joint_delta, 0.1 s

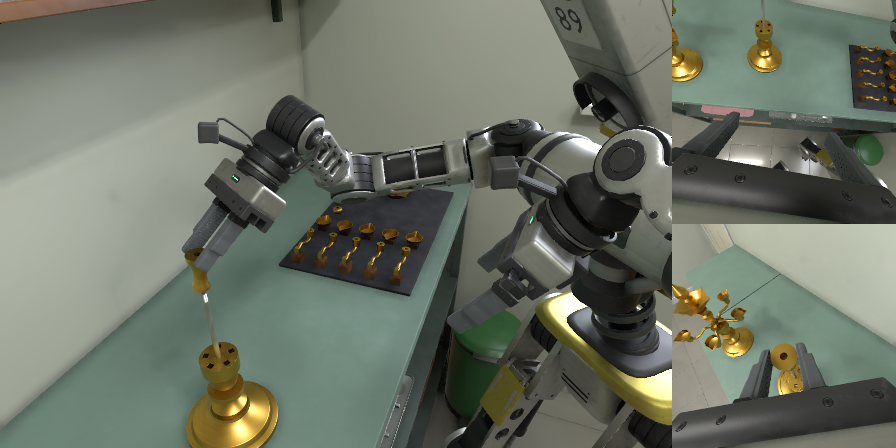R joints 73 29 -42 96 -133 89 28, 605 -140 333, 73 20 -65, 28 -96 2, 31. L joints 115 46 -76 137 -81 74 -132, 313 47 327, 37 -44 -82, -76 -65 0, 110. Torso joints 416. Base. Camera 593 381 665, -27 -81 -52, -94 34 -3

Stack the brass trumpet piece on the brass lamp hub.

R498501500503499499501490 L500500500501500500500500 B500500500
